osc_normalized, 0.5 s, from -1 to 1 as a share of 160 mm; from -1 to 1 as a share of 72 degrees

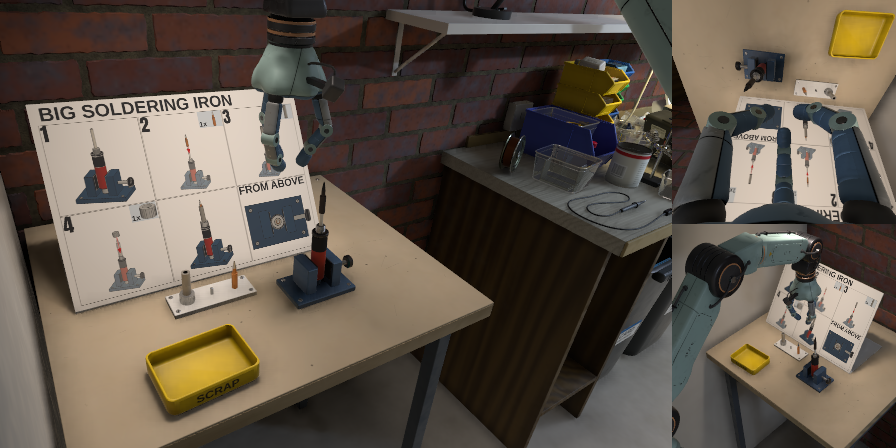R 559 118 236, 0 0 -100, 28 96 0, 26, tips 0 -21 146, 18 10 146, -18 11 146. Base. Camera -31 351 491, 76 -42 -49, -43 -90 9

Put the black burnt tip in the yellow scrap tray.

[-0.043, -0.329, -0.226, 0.000, 0.001, -0.067, 0.63, 0.000, 0.000, 0.000, 0.000, 0.000, 0.000, 0.000, 0.000, 0.000, 0.000, 0.000, 0.000]
